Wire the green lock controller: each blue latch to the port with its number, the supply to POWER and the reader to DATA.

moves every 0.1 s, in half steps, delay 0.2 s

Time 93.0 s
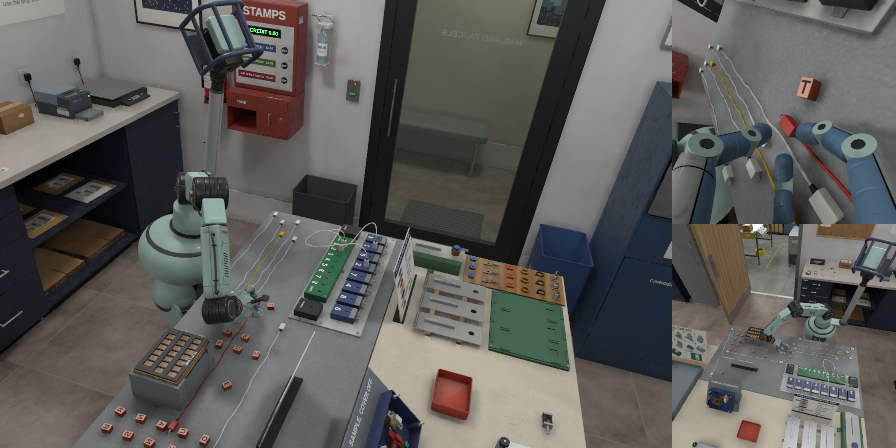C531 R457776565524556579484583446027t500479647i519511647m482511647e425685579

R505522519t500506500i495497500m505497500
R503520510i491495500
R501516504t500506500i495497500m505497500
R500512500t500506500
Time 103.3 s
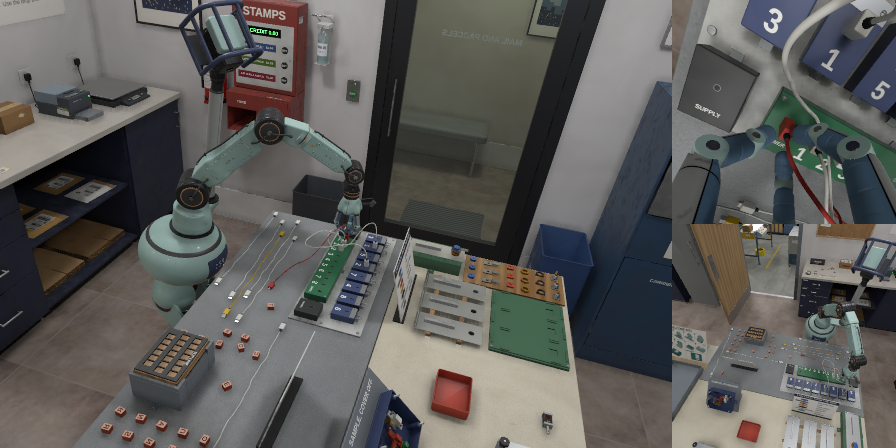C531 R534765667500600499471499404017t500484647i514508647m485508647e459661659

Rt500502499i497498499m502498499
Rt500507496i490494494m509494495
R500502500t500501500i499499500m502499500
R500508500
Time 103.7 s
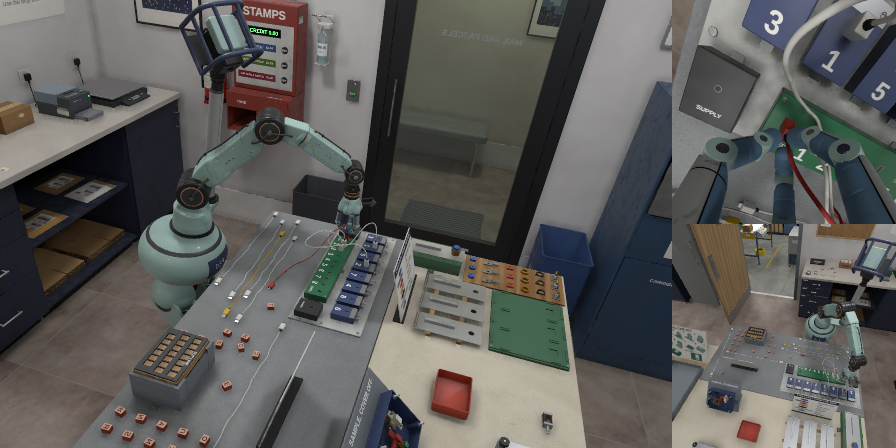C531 R534765667500600499471499404007t500489647i510506647m490506647e459661659

R498514501i501501501
R498518501
R500520500i500501500
R500522500
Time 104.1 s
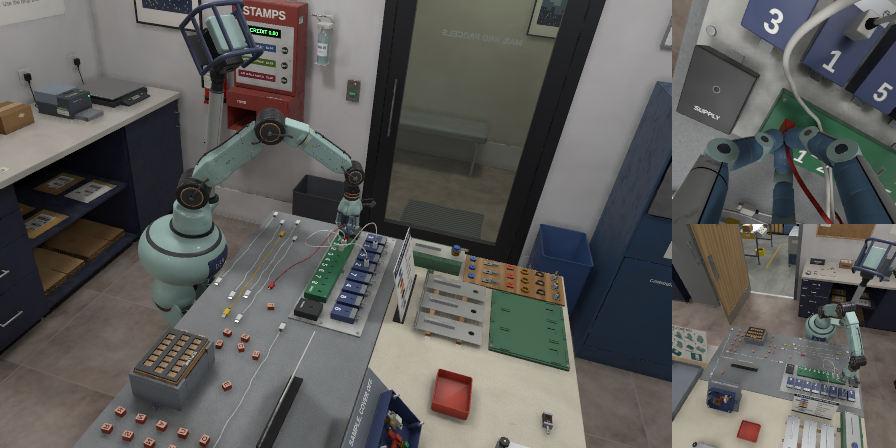C531 R534767667500600499471499404004t500490647i509504646m491505647e459662660

R498526501
R500530503i499502501
R500532503m500501502
R500532503i499502502
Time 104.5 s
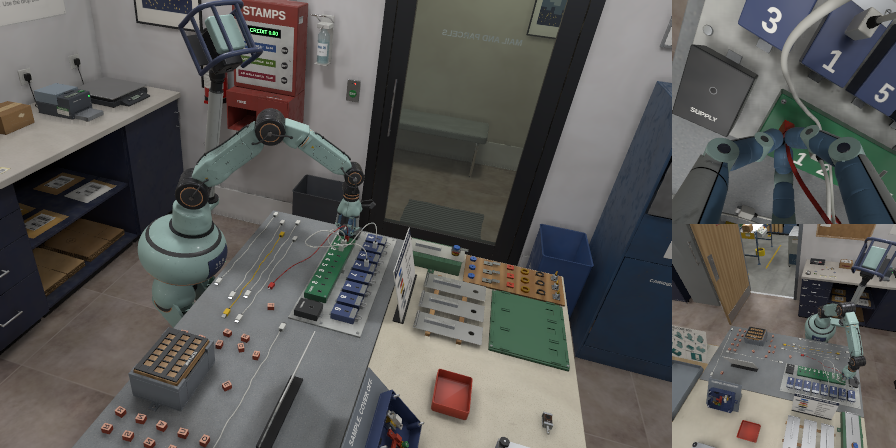C531 R534767667501600499471499404004t500490647i510504645m492504645e459662659

Ri498503503
Rm499502503
hold
Rm499503503
Ri499504503
Rm499503503
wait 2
R497524503i500505503m500503504
R496506501498502501500t500499500i501505503m499504504
R494500500t500489500i511511502m488510503
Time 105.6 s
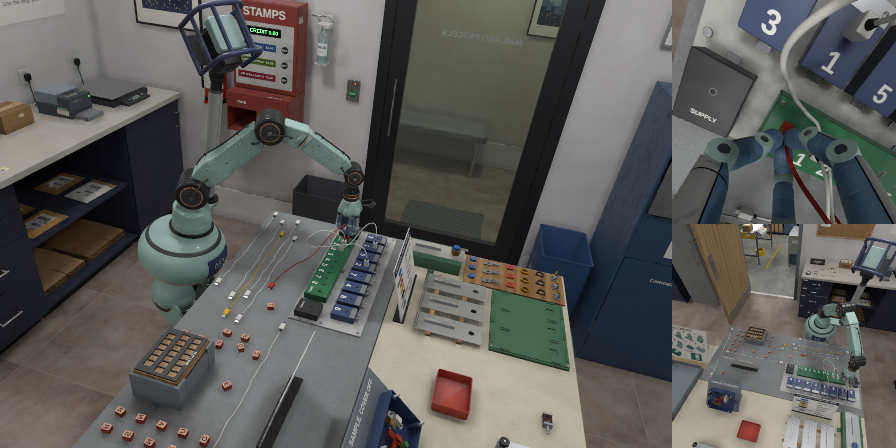C531 R535767667501600499471499404003t500490647i509504647m492504646e459662660

R497502500500500500500i511511501m486510501
Ri511510500m485510500
Ri504501498m496501498
Ri500496498m501497498
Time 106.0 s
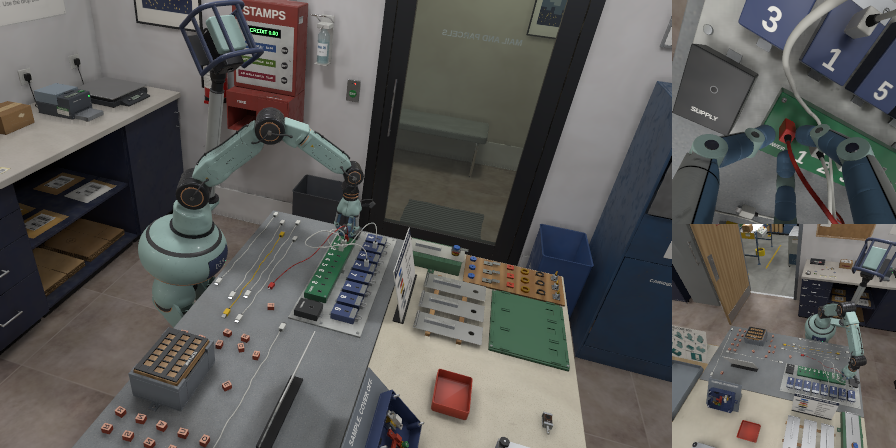C531 R534767667501600498471499404026t500481647i517514649m482512649e458661660

hold
R500490500
R500474500i499499500
R500446500501496502500
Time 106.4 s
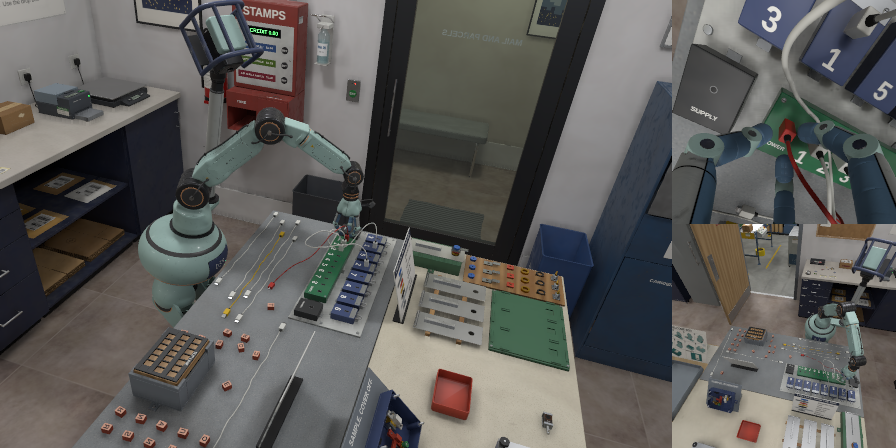C531 R534766667501600498471499404028t500479647i519511647m481511647e458661660

R499416498502488506500
R489406491504474515500
R478416480508458525500
R463444466509446532500
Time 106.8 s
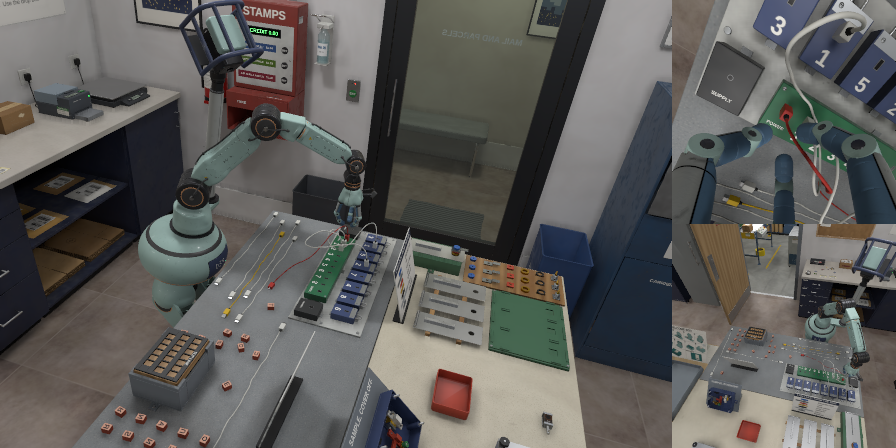C531 R533750666496600500480499402027t500479647i519511647m481511647e454657659

R451480455510442534500
R445500450510444534500
R445504450510444534500
R449504454508442535500
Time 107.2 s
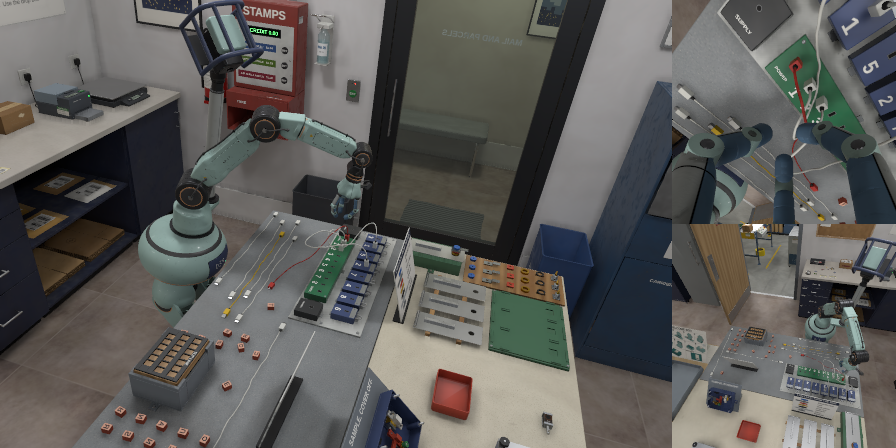C531 R523743657473596501521507402027t500479647i519511647m481511647e456659655

R451504457507444533500
R453504459509444532500
R453502459510444534500
R454502460510444534500
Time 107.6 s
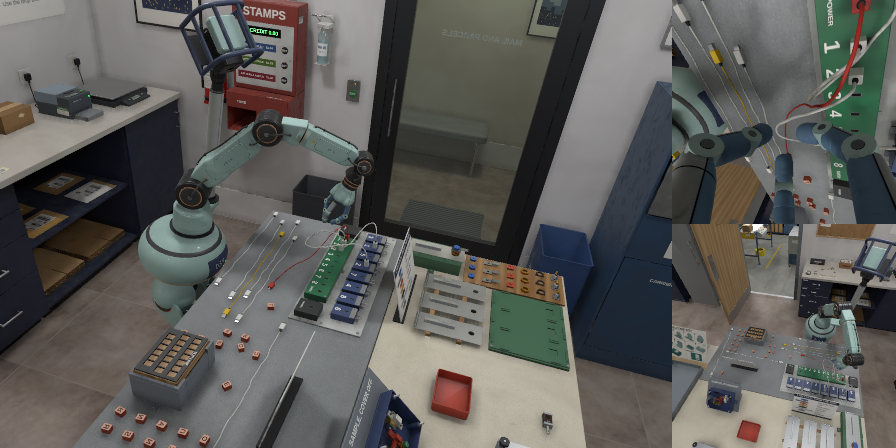C531 R511743648453588491556522420027t500479647i519511647m481511647e458661654

R455504462509444532500
R452502462507442533500
R452502462509442532500
R452502462510442534500
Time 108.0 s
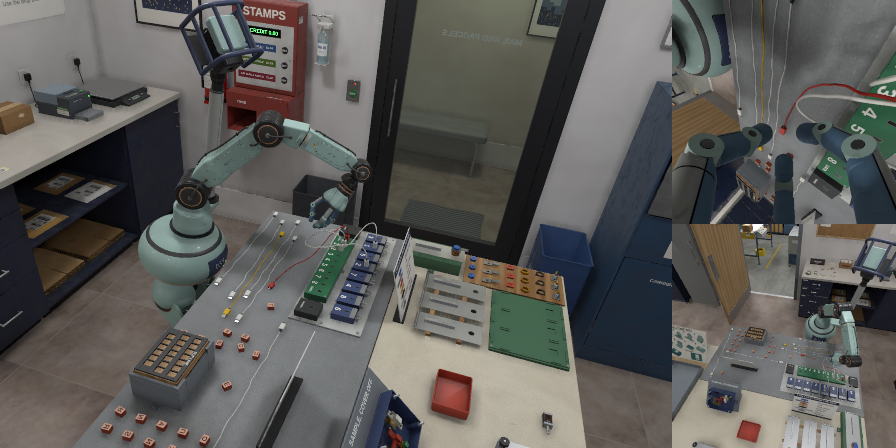C531 R500743638440575474576543451027t500479647i519511647m481511647e458661654

R452500462509444532500
R452504462509444532500
R451506460509444532500
R451514460509444532500
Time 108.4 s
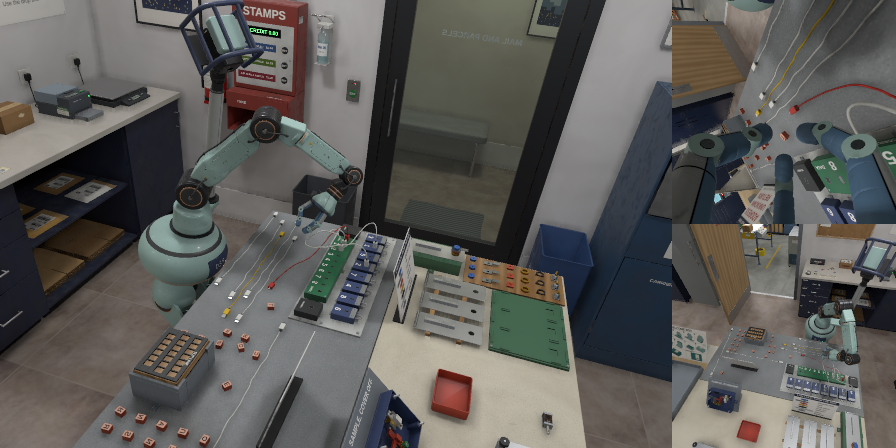C531 R490743629439563452576564489027t500479647i519511647m481511647e455657656

R448522460509444532500
R451536463509444532500
R456552466511444532500
R463568471510444531500
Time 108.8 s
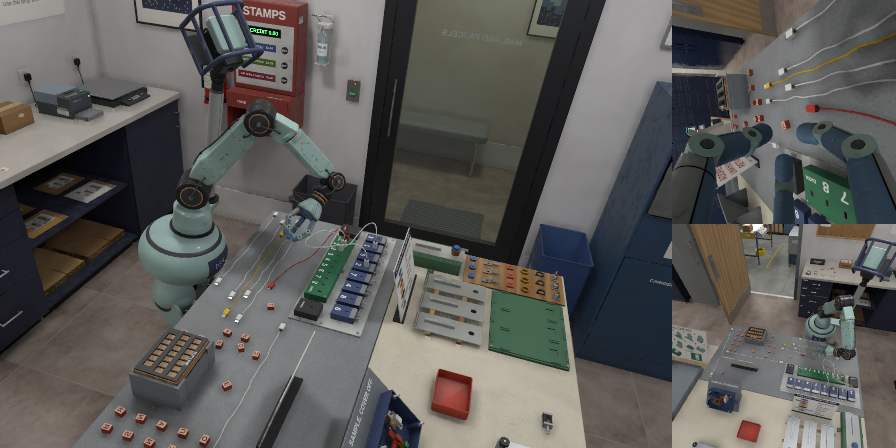C531 R480747621448554434559579519027t500479647i519511647m481511647e450654656

R467582473509446529500
R477584475508456525500
R485578479506470516500
R491562484504484507500
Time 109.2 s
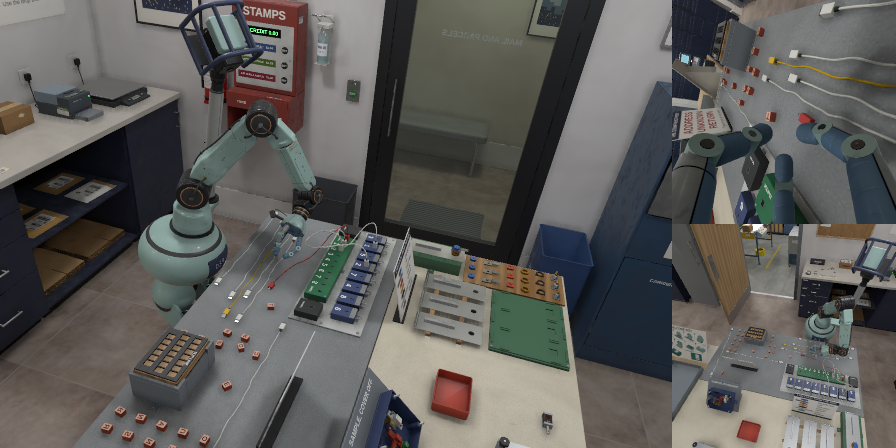C531 R472764613467549419523587544027t500479647i519511647m481511647e454656658

R497542490
R498522494
hold
hold
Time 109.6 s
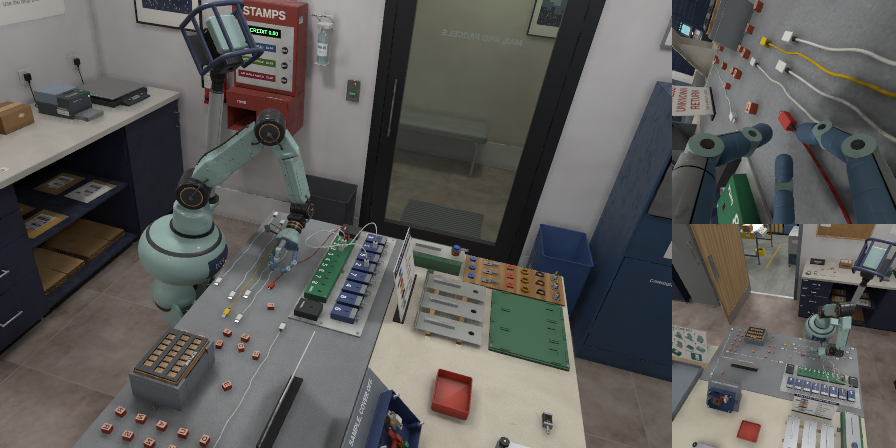C531 R471774611471549418517587546027t500479647i519511647m481511647e459662657

R500500500501500502500
hold
R499500496500500500500
R496502477
R492506460500502500500
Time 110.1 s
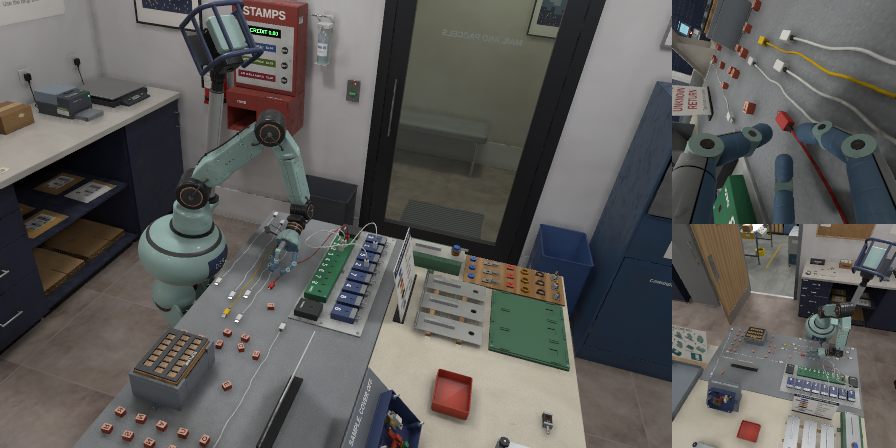C531 R471775610471550418516587547027t500479647i519511647m481511647e459662657

R493512454
R492516460
R494520471
R497522481t500505500i495497500m507496500
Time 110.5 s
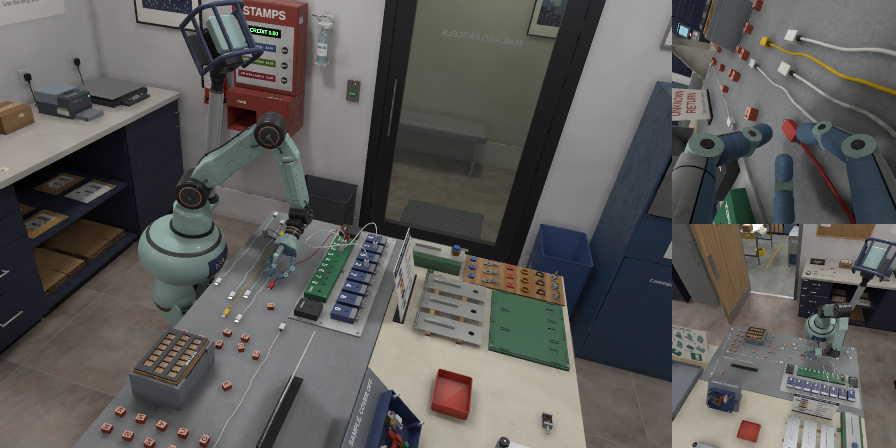C531 R470776602470550418517587547027t500479647i519511647m481511647e460663652

R499520490m509495500
R499516496t500505500i495497500m505497500
R499512498t500505500i499500499
R500510500t500501500i497501499m503499499
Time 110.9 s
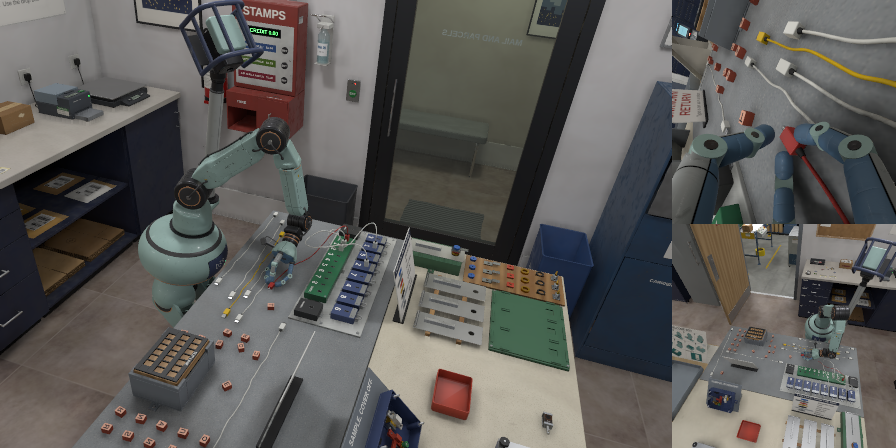C531 R469780599470550418517587547019t500483647i516509647m485508647e463666650

R500508497t500507496i489497495m512495494
Rt500514492i479493489m523490487
Rt500521487i470489480m531486478
R499500498i470490480m531487477
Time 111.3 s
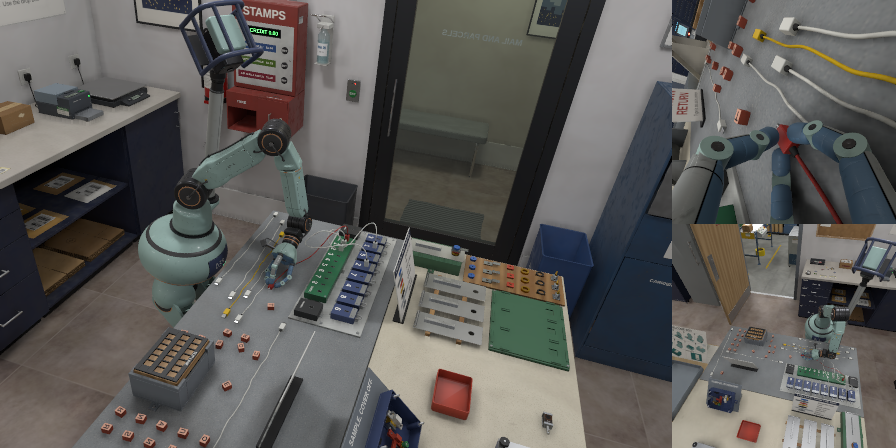C531 R469782599470550418517587547010t500489645i514502645m487503646e464667650

R499492498i470490480
R500480500
R500468500
R498462501
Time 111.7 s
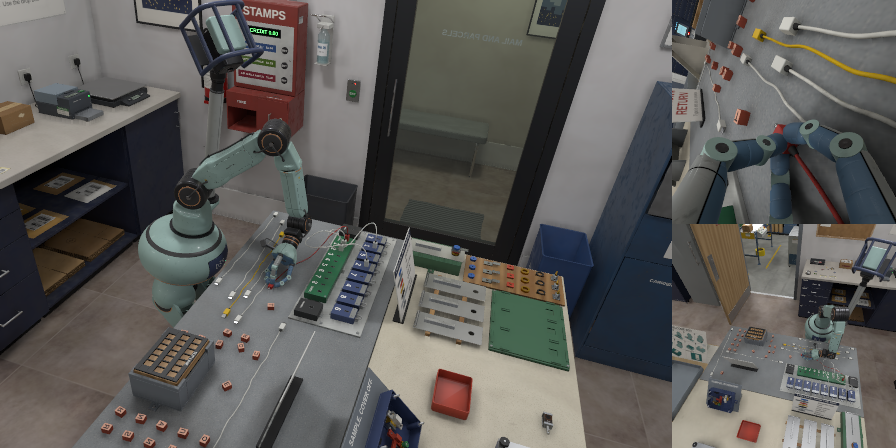C531 R469781598471550418517587547005t500495642i514500645m488502646e462666650

R500458500
R500462500
R500478500
hold
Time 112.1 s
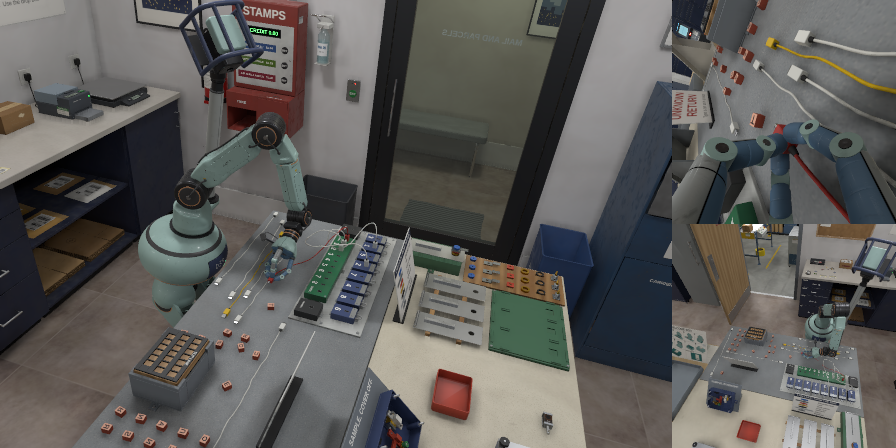C531 R469773599471550418517587547005t500495642i514500645m488502646e456659650

hold
R500500500
R500496503
R501486507
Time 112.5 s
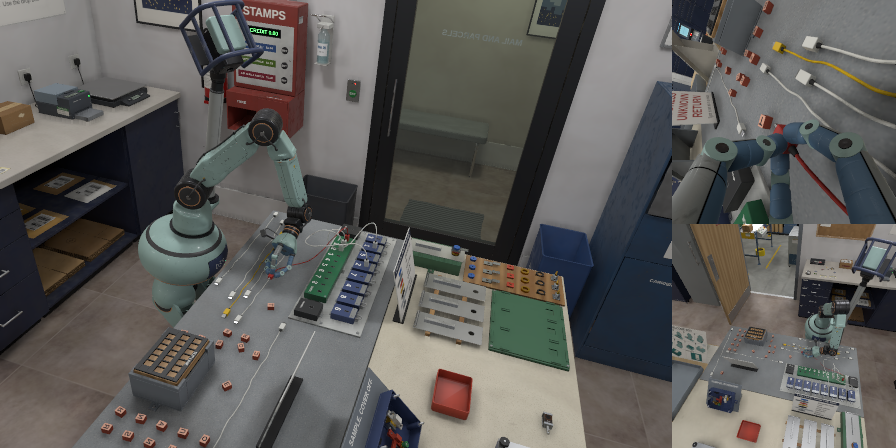C531 R469771599471550418517587547005t500495642i514500645m488502646e456659650

R503472516
R504452533
R505438553
R510440575
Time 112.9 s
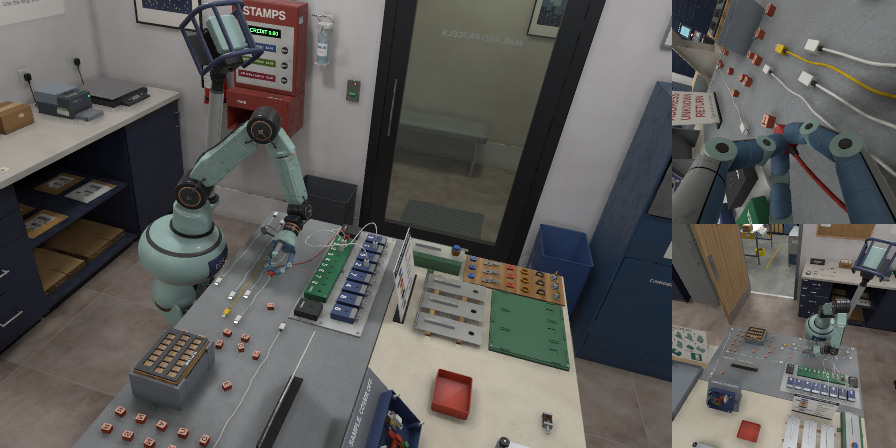C531 R469766601471550418517587547005t500495642i514500645m488502646e452655652

R518450590
R521458597
R524466597502502499500
R527472597509502498500
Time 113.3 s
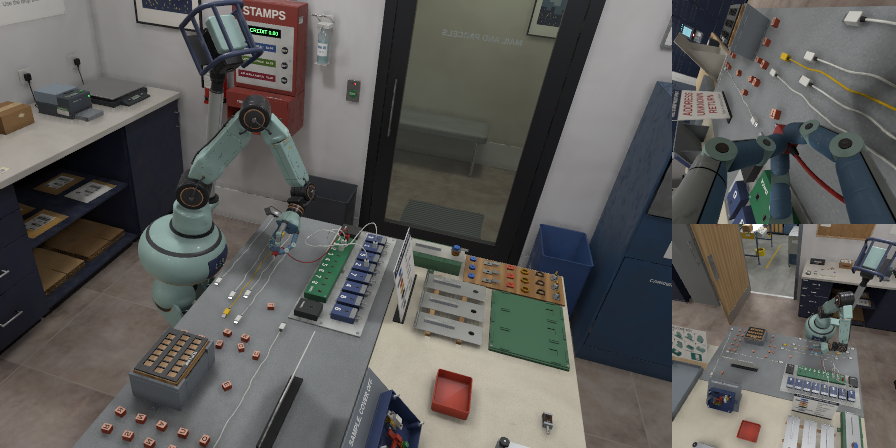C531 R472754618471550418517587547005t500495642i514500645m488502646e445649661

R530478598519500495500
R535482598529500491500
R538486598535500489500
R541492596542498488500
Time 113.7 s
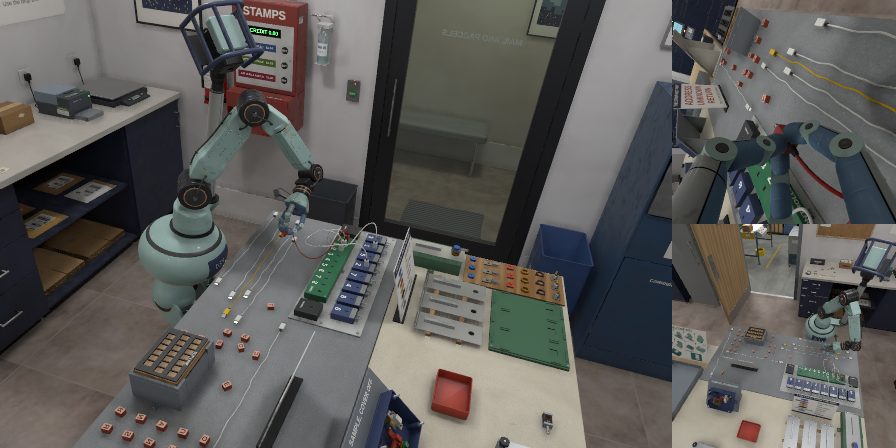C531 R478748640473558423520581555005t500495642i514500645m488502646e441647667

R543496595548498486500
R544498593551500483500
R546498592554500483500
R553500588556498482500
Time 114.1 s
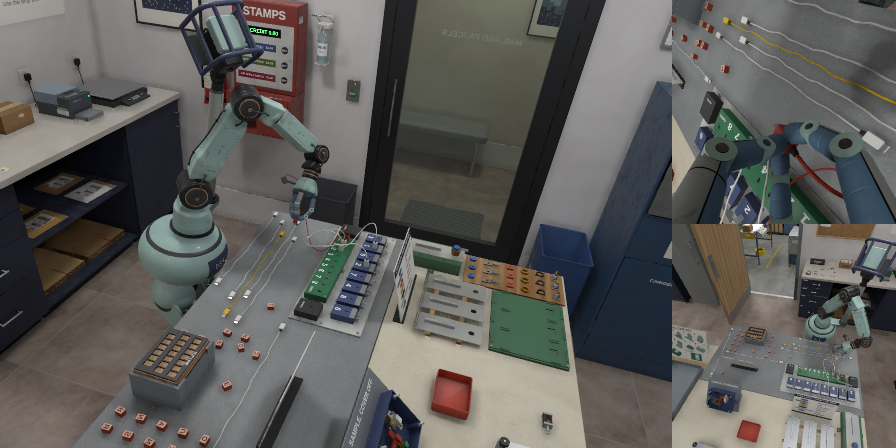C531 R487747661480581446526558577005t500495642i514500645m488502646e436644667

R563500575556498482500
R581502547556498482500
R600504523556500482500
R608504511554500483500
